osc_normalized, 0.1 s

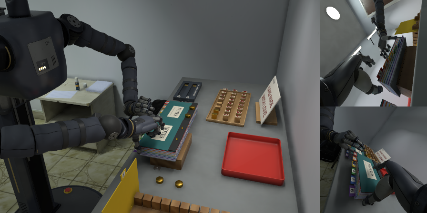R 533 -33 884, 17 39 -90, 36 83 43, 96, tips 15 -12 122, 24 102 125, 6 106 125, -10 40 66, -22 39 59. L 493 135 886, 97 -24 0, 17 68 -71, 72, tips 15 -3 124, 24 -91 126, 6 -90 125, -10 -40 66, -21 -39 60. Base. Camera 846 -816 1433, -29 84 -45, 95 32 -2

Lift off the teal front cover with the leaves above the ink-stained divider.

[-0.004, 0.028, -0.001, 0.000, 0.000, 0.000, -1.00, 0.000, 0.000, 0.000, 0.000, 0.000, 0.000, 0.000, 0.000, 0.000, 0.000, 0.000, 0.000, 0.000, 0.000, 0.000, 0.003, -0.014, -0.001, 0.000, 0.000, 0.000, -0.51, 0.000, 0.000, 0.000, 0.000, 0.000, 0.000, 0.000, 0.000, 0.000, 0.000, 0.000, 0.000, 0.000, 0.000, 0.000, 0.000, 0.000, 0.000]
